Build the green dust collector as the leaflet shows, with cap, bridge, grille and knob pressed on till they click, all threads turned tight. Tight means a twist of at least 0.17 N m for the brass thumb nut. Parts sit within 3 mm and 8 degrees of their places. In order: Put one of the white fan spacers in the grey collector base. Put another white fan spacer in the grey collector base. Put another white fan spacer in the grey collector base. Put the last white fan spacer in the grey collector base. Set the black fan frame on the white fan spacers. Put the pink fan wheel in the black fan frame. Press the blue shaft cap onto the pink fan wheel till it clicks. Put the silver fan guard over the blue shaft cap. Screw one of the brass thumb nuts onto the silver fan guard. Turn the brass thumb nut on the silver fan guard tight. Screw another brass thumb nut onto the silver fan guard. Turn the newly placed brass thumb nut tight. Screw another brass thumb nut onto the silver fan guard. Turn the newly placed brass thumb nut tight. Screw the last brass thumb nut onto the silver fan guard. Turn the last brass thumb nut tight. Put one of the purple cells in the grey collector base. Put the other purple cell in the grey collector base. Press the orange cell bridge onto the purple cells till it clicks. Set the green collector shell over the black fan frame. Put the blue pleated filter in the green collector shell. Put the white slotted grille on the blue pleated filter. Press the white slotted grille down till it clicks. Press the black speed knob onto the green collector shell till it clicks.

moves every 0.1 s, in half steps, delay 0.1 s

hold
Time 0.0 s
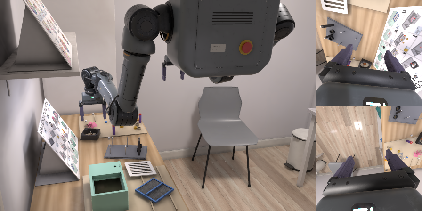C521 R523618651500600500404500473094e574587579 L426650581500600500404500473094e471609506

R503500489 L509500500
R508500471 L516500501
R508502471 L513500498
R504500487 L504500498
hold
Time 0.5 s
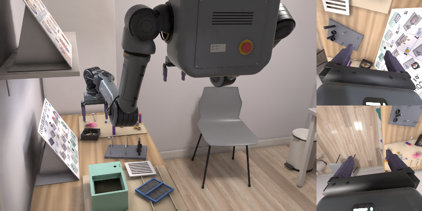C521 R525619646500600500404500473094e575590576 L429650581500600500404500473094e472610505

hold
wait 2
B500499501
B502493507
B505483517
B508472528
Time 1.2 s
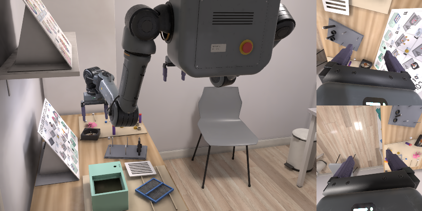C521 R524618647500600500404500471094e576590578 L429650580500600500404500471094e475610505

B512462539
B515454548
B517447555
B519442559
B520439562
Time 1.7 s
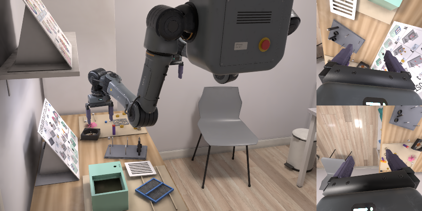C521 R521618654500600500410500457094e582590593 L437650573500600500409500457094e492610506

B520439563
B520441562
B519445558
B517450552
B513457545
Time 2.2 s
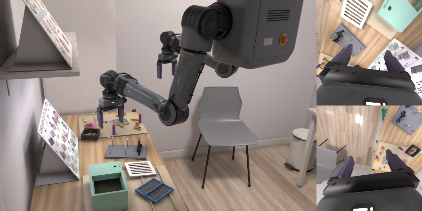C521 R514618664500600500422500437094e588590618 L451650566500600500422500437094e521610513

B510466536
B507476525
B504487513
hold
hold
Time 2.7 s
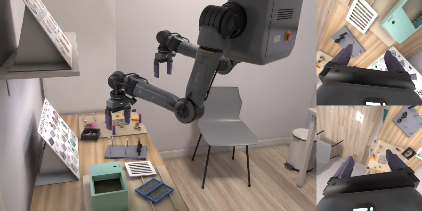C521 R510618668500600500430500428094e588590632 L459650563500600500430500428094e534610519

hold
hold
hold
hold
R496500502503498501500
R489498505508496503500
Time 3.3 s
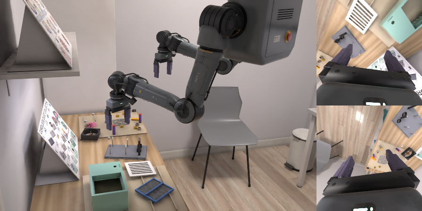C521 R509618668500600500430500428094e588590632 L459650563500600500430500429094e534610519

R481498507514494506500
R473496509520490508500
R464496509525486510500
R456496507531482513500
R451498500532476515500
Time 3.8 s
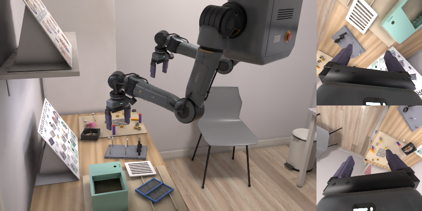C521 R502617670492598518437509423094e589590635 L458650563500600500430500429094e534610519

R447500493533470517500
R443500484534464519500
R441502476536456518500e519496537
R443502473539444516500e521488550
R451500478541428510500e526478565
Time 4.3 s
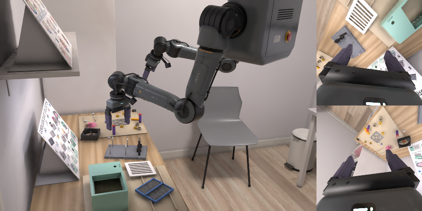C521 R487618666467584542464530412094e593589642 L459650563500600500430500429094e534610519

R465496489547414501500e530464581
R485492510555404490500e536448596
R511492530559402479500e543432602
R541496549560404467500e549420601
R568502562556410460500e554410594
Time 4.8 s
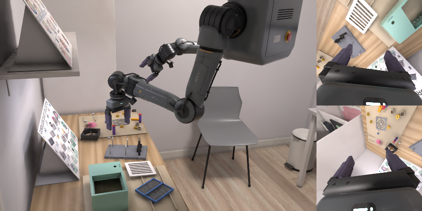C521 R484616670437568536546571447094e605573671 L459650563500600500430500429094e534610519

R594510574551416454500e563406585
R620514581543424449500e568406571
R642518585534432447500e573408559
R659516583524440445500e575412547
R670510577515448445500e576418535
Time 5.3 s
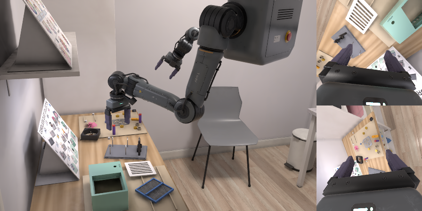C521 R519621691452585523588544520094e624548689 L459650563500600500430500429094e534610519

R672504565508456449500e575426524
R672500551501462453500e575440516
R665496537494468458500e572446508
R650492525491476464500e564454503
R630488512489482470500e554462500
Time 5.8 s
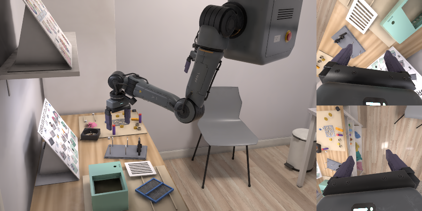C521 R560621703481597513587510548094e641534693 L459650563500600500430500429094e534610519

R612488504487484475500e545472500
R591488498487488480500e537480497
R568492497488492486500e529486494
R543494496492494493500e519490497
R523496497495496496500
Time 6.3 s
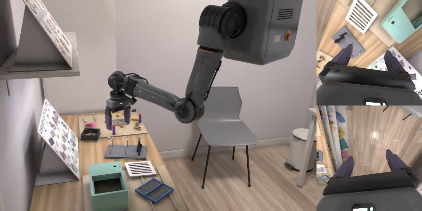C521 R586618703499600500582501558094e655527692 L459650563500600500430500429094e534609519

hold
hold
hold
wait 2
L496496505499500503500
L491492509499500507500
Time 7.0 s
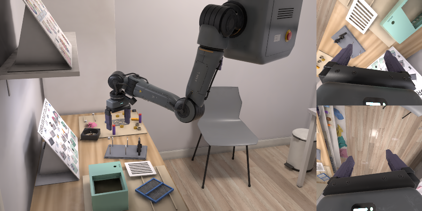C521 R587618703500600500581500558094e655526692 L458650563500600500430500428094e534609519

L486488516500502509500
L482486522500502513500
L474480529500502518500
L473474534499502521500
L472468541501502524500
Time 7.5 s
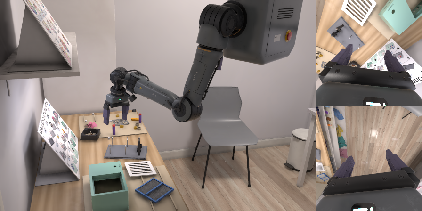C521 R587618703500600500581500558094e655526692 L453645570485599499430489430094e530608518

L471466549502502526500
L474464554504504529500
L474458558505506531500
L481456564506506533500
L486456570509508536500
